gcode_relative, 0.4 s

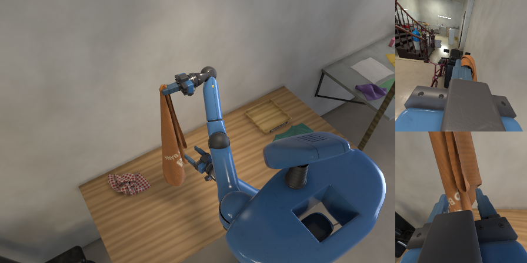R 569 134 1332, 97 22 -1, 22 -97 0, 63. L 671 190 1720, 8 100 0, 100 -8 0, 2. Base. Camera -347 618 2741, 56 -32 -77, -53 -85 -3

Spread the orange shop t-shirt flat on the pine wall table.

T1 G91 G1 X4.4 Y3.3 Z1.1 A0.1 B-0.2 C-0.6 S63.2
T2 G91 G1 X0.0 Y0.0 Z0.0 A0.0 B0.0 C0.0 S0.0
